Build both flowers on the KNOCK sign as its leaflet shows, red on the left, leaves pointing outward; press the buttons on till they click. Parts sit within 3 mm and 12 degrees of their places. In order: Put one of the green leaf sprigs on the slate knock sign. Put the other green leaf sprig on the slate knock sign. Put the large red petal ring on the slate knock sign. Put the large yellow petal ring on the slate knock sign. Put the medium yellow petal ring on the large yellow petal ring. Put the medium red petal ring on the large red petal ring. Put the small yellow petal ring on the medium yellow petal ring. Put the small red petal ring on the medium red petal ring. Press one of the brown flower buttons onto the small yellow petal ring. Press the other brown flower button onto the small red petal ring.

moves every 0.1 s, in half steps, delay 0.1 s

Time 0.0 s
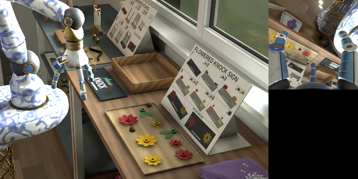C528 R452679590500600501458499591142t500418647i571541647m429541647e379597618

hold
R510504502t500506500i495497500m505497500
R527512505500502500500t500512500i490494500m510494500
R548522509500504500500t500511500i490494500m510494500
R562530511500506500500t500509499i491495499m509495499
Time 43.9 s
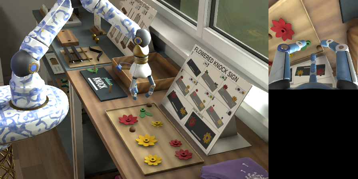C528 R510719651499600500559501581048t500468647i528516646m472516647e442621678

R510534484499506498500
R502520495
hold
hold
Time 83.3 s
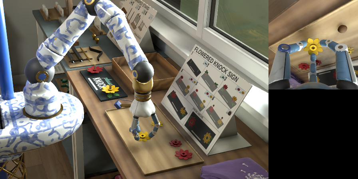C528 R511723587501600500559500581045t500471646i527514646m472515647e467614634

R463484607501508502500e433472555
R463484607501508502500e429474547
R462484605501508502500e428476539
R463486607501508502500e430480534
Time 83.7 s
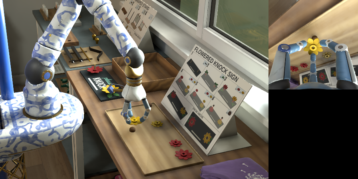C528 R502719609501600500564500577045t500471646i527514646m472515647e452607645

R463486607501508502500e430482530
R463484607501508502500e430486525
R462482605501508502500e430488521
R462480605503508501500e433492517
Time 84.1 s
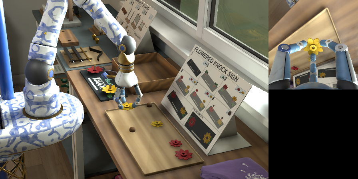C528 R494716632500600499569500573045t500471646i527514646m472515647e436603652

R462478605503508501500
R462478605503508501500
R463482607501508502500e445504523
R463488607501508502500e451512531
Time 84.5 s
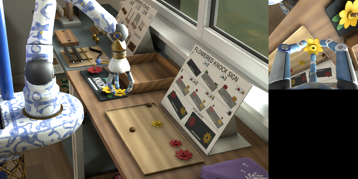C528 R486712654500600500573500568045t500471646i527514646m472515647e422602655

R463500607502506499500e457516537
R463510602503506501500e465520538
R467518592503506501500
R474522578503506501500
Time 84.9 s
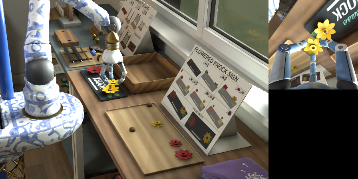C528 R478713676500600499576501564045t500471646i527514646m472515647e412605663

R484520556
R490518535503502501500
R495510518
R499504507
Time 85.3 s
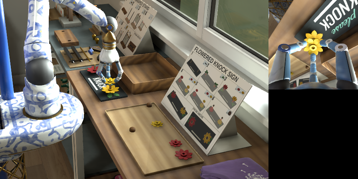C528 R475717686500600500578500562045t500471646i527514646m472515647e409609669

hold
hold
hold
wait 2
R501498497
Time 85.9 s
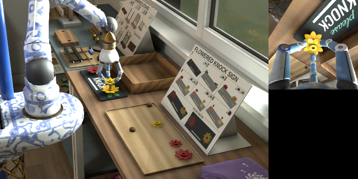C528 R475717687500600500578500563045t500471646i527514646m472515647e409610669

hold
hold
hold
R503504501496502502500
R503510501495502504500
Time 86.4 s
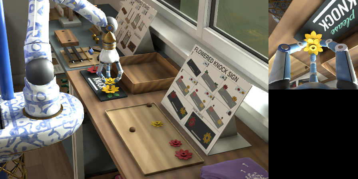C528 R475717686500600500578500563045t500471646i527514646m472515647e409609669

R501514502
R500512500
R500514500
R500516500
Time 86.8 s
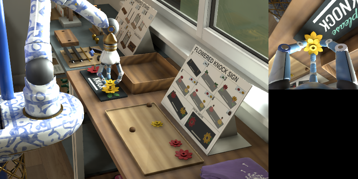C528 R475719686498600498579503562045t500471646i527514646m472515647e411611672

R500516500
R500516500e501510513
R500518500
R500518500
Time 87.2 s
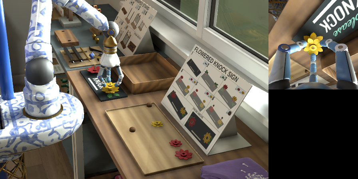C528 R475723686498600498579503562045t500471646i527514646m472515647e412613674

hold
hold
R500500500
hold
hold
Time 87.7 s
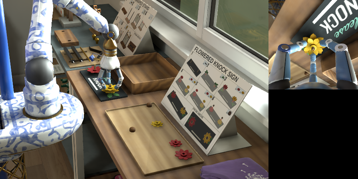C528 R475725686498600498579503562045t500471646i527514646m472515647e412614675

Rt500499499i498500499m504498498
Rt500493500i504504500m497502499
Rt500489501i508506501m493505500
Rt500490501i509507501m492506500
hold
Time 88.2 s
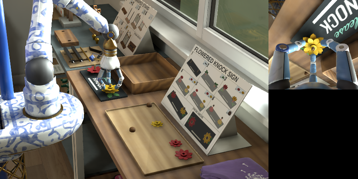C528 R475725686498600498579503562053t500465646i530517646m470517646e412614675

Ri502502500m497502500
hold
hold
hold
R500480500t500498500i502501500m498501500
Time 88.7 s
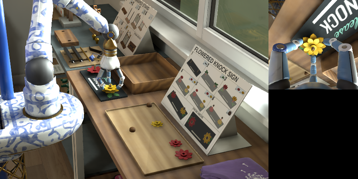C528 R475725686498600498579503562066t500459647i535521647m465521646e412614675

R501462497
R508458488
R515462476500498500500
R527466457e511484480
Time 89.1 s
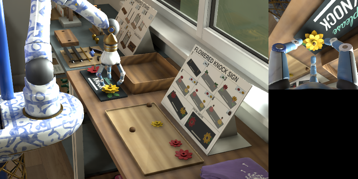C528 R476718685498600499578502562070t500457647i537522647m463522646e411611671

R537470437498496501500e520486480
R548476421497496499500e533484476
R556480411499496498500e543484474
R559488407500496500500e550490479
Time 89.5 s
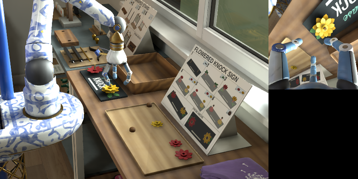C528 R485712671498600498577502564070t500457647i537522647m463522646e416607666

R558498406500496500500e557498485
R558510406499496498500
R558518406499496498500
R559522407499496498500
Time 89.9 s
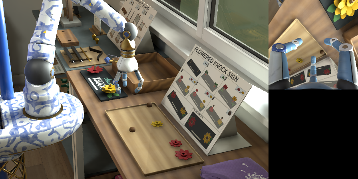C528 R497713651498600499575502567070t500457647i537522647m463522646e428606662

R557520408499496498500e576520489
R556516406499496498500e575522486
R558514406499496498500e575524477
R558512406499496498500e574524471
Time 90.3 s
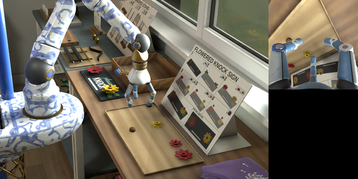C528 R509717631499600499572501569070t500457647i537522647m463522646e445610659

R558508406499496498500e572526465
R558510406501494497500e572530461
R556512406
R557514408499496498500
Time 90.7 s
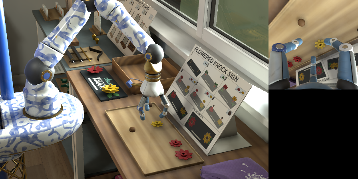C528 R522719611499600500570501572070t500457647i537522647m463522646e461616651

R557514408499496498500
R558514406501496497500e564544442
R558512406501496497500
R557512408499496498500
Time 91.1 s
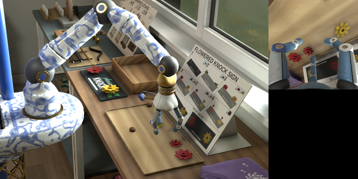C528 R534722591499600501568500574070t500457647i537522647m463522646e476625639

R556510411499496498500
R550510420499496498500
R542508433498496496500e531544447
R533508452
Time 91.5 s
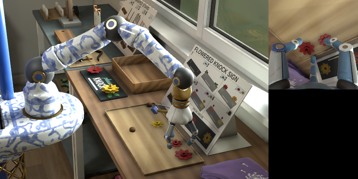C528 R545724573498600501565501576070t500457647i537522647m463522646e486635624

R523508468
R510506484
hold
hold
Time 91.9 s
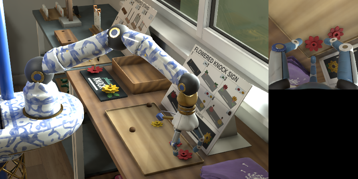C528 R549726567500600500565500576070t500457647i537522647m463522646e489641617

R501498502500498500500
hold
R501504502
R503514501
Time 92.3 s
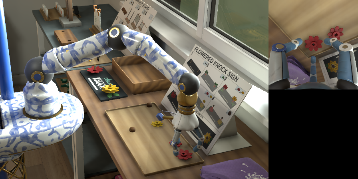C528 R549726567500600500564500577070t500457647i537522647m463522646e489641618

R503520501
R501522502
R501518502500498500500
R500512500
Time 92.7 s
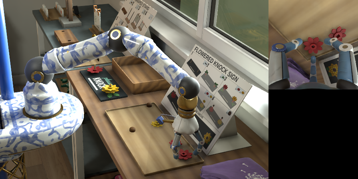C528 R549730567500600500564500577070t500457647i537522647m463522646e490643617

R500506500
hold
hold
hold
R499500498500502500500t500505500i495497500m504497500
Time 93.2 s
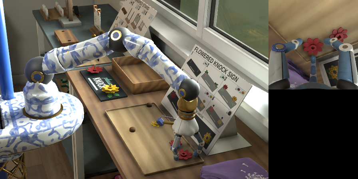C528 R549731568500600500564500577070t500457647i537522647m463522646e490644617

R497500499t500511500i490494500m509494500
R497500499t500512500i490494500m510494500
Rt500511500i490494500m510494500
Rt500502499i497498499m502499499
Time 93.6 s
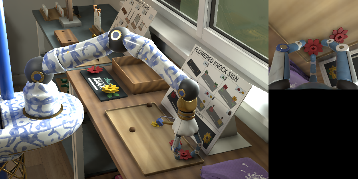C528 R549731567500600500564500577050t500468647i529516647m471517646e490644617

Rt500503498i495497497m505497498
Ri496498498
hold
R500498500
R498482501
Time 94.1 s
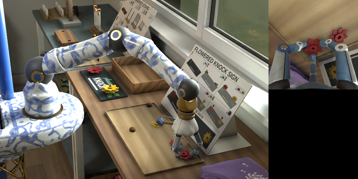C528 R549731567500600500564500577045t500471645i526514646m471516646e490644617

R496466506
R487464524500502500500
R475472547e480464544
R463474568500502500500e470454564
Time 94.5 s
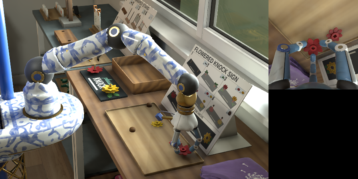C528 R548726569500600500565500576045t500471645i526513646m471516646e488640619

R454472582500502500500e460446571
R449474591501504502500e451444571
R447476596501504502500e446446569
R445476597e440450567
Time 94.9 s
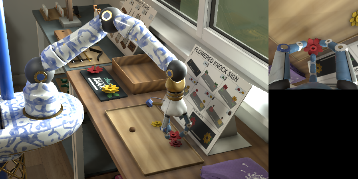C528 R539721586501600500566499575045t500471645i526513646m471516646e480628634

R444478598499504503500
R444482598
R444486600501504502500
R444488600e430468545
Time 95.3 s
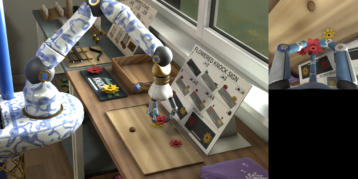C528 R527716606500600500568500573045t500471645i526513646m471516646e466618647

R444492600501502502500e430474545
R444494600501504502500e430478539
R444496600501504502500e429480532
R444496600e431482527
